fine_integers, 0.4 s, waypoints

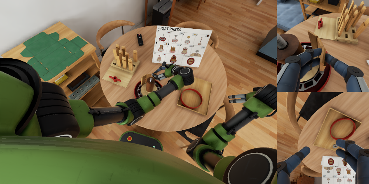R 491 -440 1000, 30 12 -95, -38 93 0, 55, tips 0 -36 145, 12 36 147, -12 35 147. L 565 40 929, -1 75 -66, 100 -2 -3, 3, tips 0 10 145, 12 -9 147, -12 -10 146. Base. Camera 92 16 1619, 41 12 -90, 29 -96 0
49132,-44013,99964,-5405,27641,929,5471,0,-3620,14509,1152,3585,14690,-1151,3536,14679,56523,3975,92901,-17333,-16872,-7606,308,0,1032,14452,1152,-922,14652,-1152,-1050,14589,0,0,0

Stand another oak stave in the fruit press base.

49129,-44006,99968,-5405,27642,926,5487,0,-3689,14512,1152,3574,14697,-1151,3526,14686,56558,4049,91742,-17338,-16871,-7601,0,0,125,14053,1152,126,14238,-1151,-243,14280,-21,-7,4
